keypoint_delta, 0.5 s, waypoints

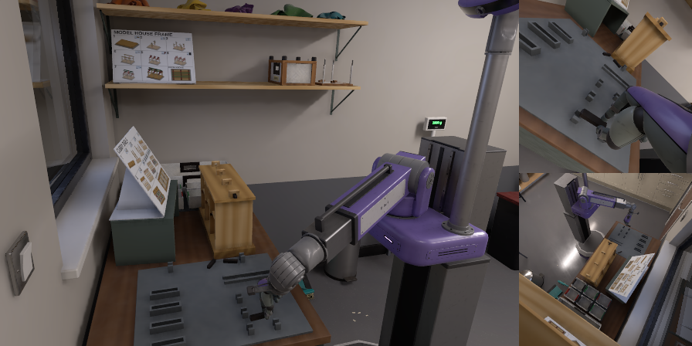R 38 679 808, 1 100 -3, -27 4 96, 0, tips 15 38 122, 16 60 122, 7 32 73, -8 28 67, -17 31 57. Base. Camera 757, 1 31 95, 100 -3 0

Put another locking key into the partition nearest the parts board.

R441431604514495477504499472t502515494i502485495m500501497r500500497l500500499 B500500500
